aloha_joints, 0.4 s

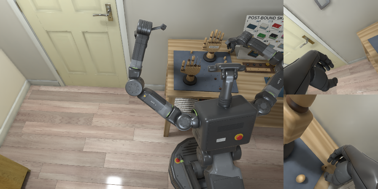R joints 132 53 -97 91 -107 74 -140, 672 -322 829, -1 -12 -99, 100 -5 0, 29, tips 15 25 124, 21 69 126, 5 69 126, -13 69 122, -27 72 109. L joints 150 48 -70 70 83 -109 21, 567 352 1101, 0 0 -100, -100 0 0, 29, tips 15 -25 124, 21 -69 125, 4 -69 125, -12 -70 122, -28 -72 109. Torso joints 64. Base. Camera -347 490 1917, 56 -6 -83, -16 -99 -4
[2.611, 0.836, -1.217, 1.230, 1.451, -1.906, 0.373, 0.30, 0.015, -0.025, 0.124, 0.021, -0.069, 0.125, 0.004, -0.069, 0.125, -0.012, -0.070, 0.122, -0.028, -0.072, 0.109, 2.299, 0.933, -1.689, 1.582, -1.869, 1.296, -2.445, 0.30, 0.015, 0.025, 0.124, 0.021, 0.069, 0.126, 0.005, 0.069, 0.126, -0.013, 0.069, 0.122, -0.027, 0.072, 0.109, 0.064, 0.000, 0.000, 0.000]

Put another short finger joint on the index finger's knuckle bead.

[2.610, 0.835, -1.217, 1.229, 1.451, -1.906, 0.373, 0.30, 0.015, -0.025, 0.124, 0.021, -0.069, 0.125, 0.004, -0.069, 0.125, -0.012, -0.070, 0.122, -0.028, -0.072, 0.109, 2.294, 0.930, -1.690, 1.583, -1.874, 1.292, -2.440, 0.30, 0.015, 0.025, 0.124, 0.021, 0.069, 0.126, 0.005, 0.069, 0.126, -0.013, 0.070, 0.122, -0.027, 0.071, 0.109, 0.064, 0.000, 0.000, 0.000]
